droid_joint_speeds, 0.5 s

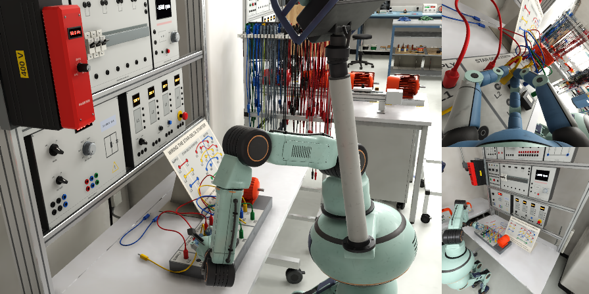R joints -54 59 100 -66 96 -112, 346 191 102, 48 -87 -14, -84 -50 20, 6, tips 0 -22 146, 5 1 147, -6 2 147. Torso joints 219. Base. Camera -141 1335 881, 33 -87 -36, -94 -34 -3

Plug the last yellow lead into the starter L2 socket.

[0.00, 0.00, 0.00, 0.00, 0.00, 0.00, 0.92, 0.000, 0.000, 0.000, 0.000, 0.000, 0.000, 0.000, 0.000, 0.000, 0.000, 0.000, 0.000, 0.000]
